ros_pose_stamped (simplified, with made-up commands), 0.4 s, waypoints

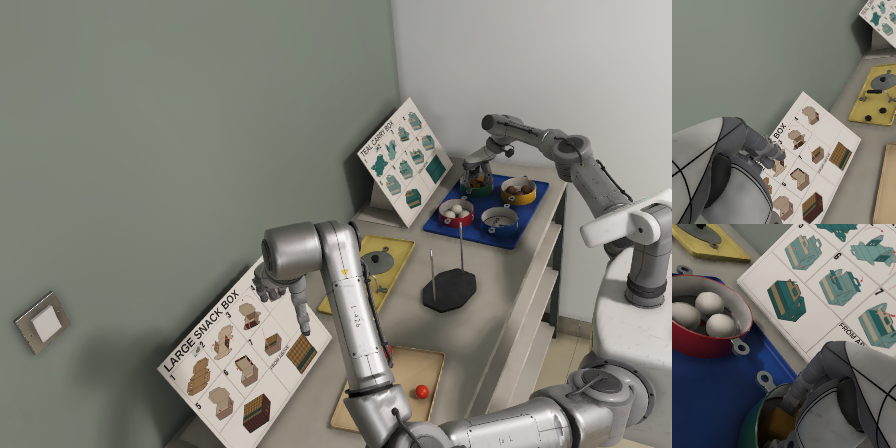R 628 -747 831, 0 0 -100, 93 36 0, 14, tips 15 29 134, 17 71 135, 7 47 74, -11 44 66. L 603 349 1251, 0 0 -100, -87 50 0, 104, tips 9 10 133, 25 -112 135, 6 -113 135, -11 -113 131. Base. Camera 36 987 1995, 47 -68 -56, -87 -47 -15
right_pose: {position: {x: 0.6283, y: -0.7473, z: 0.8313}, orientation: {x: -0.567, y: -0.823, z: -0.001, w: 0.001}}
right_gripper: {position: 0.0138}
right_thumb: {thumb_x: 0.0150, thumb_y: 0.0288, thumb_z: 0.1341}
right_index: {index_x: 0.0165, index_y: 0.0706, index_z: 0.1351}
right_middle: {middle_x: 0.0068, middle_y: 0.0470, middle_z: 0.0741}
right_ring: {ring_x: -0.0110, ring_y: 0.0443, ring_z: 0.0657}
left_pose: {position: {x: 0.6033, y: 0.3486, z: 1.2512}, orientation: {x: 0.501, y: -0.865, z: 0.002, w: 0.001}}
left_gripper: {position: 0.1037}
left_thumb: {thumb_x: 0.0088, thumb_y: 0.0099, thumb_z: 0.1331}
left_index: {index_x: 0.0249, index_y: -0.1124, index_z: 0.1349}
left_middle: {middle_x: 0.0065, middle_y: -0.1126, middle_z: 0.1353}
left_ring: {ring_x: -0.0113, ring_y: -0.1132, ring_z: 0.1313}
base: {forward: 0.0000, left: 0.0000, turn_left: 0.000}

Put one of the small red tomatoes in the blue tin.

right_pose: {position: {x: 0.6283, y: -0.7473, z: 0.8813}, orientation: {x: -0.567, y: -0.823, z: -0.001, w: 0.000}}
right_gripper: {position: 0.0290}
right_thumb: {thumb_x: 0.0128, thumb_y: 0.0176, thumb_z: 0.1341}
right_index: {index_x: 0.0156, index_y: 0.0834, index_z: 0.1351}
right_middle: {middle_x: 0.0068, middle_y: 0.0470, middle_z: 0.0760}
right_ring: {ring_x: -0.0110, ring_y: 0.0433, ring_z: 0.0697}
left_pose: {position: {x: 0.6029, y: 0.3495, z: 1.2511}, orientation: {x: 0.501, y: -0.865, z: 0.003, w: 0.001}}
base: {forward: 0.0001, left: -0.0001, turn_left: -0.001}
